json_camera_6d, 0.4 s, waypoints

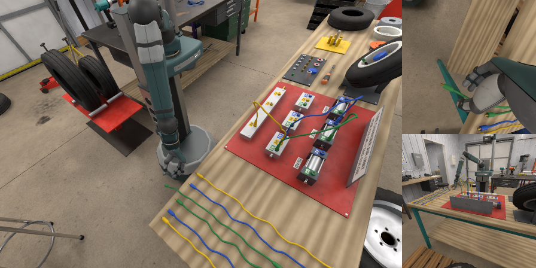R -138 174 792, -45 88 15, 79 32 53, 27, tips 15 26 125, 24 67 125, 6 68 125. Base. Camera 1570, -8 -62 -78
{"arm": {"position": [-0.138, 0.174, 0.792], "rotation": [-0.418, -0.357, 0.835, 0.787, 0.316, 0.530], "gripper": 0.027, "thumb": [0.015, 0.026, 0.125], "index": [0.024, 0.067, 0.125], "middle": [0.006, 0.068, 0.125]}, "base": [0.000, 0.000, 0.000]}

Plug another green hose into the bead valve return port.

{"arm": {"position": [-0.144, 0.213, 0.827], "rotation": [-0.386, -0.282, 0.878, 0.795, 0.381, 0.472], "gripper": 0.027, "thumb": [0.015, 0.026, 0.124], "index": [0.024, 0.067, 0.125], "middle": [0.006, 0.068, 0.125]}, "base": [0.000, 0.000, 0.000]}
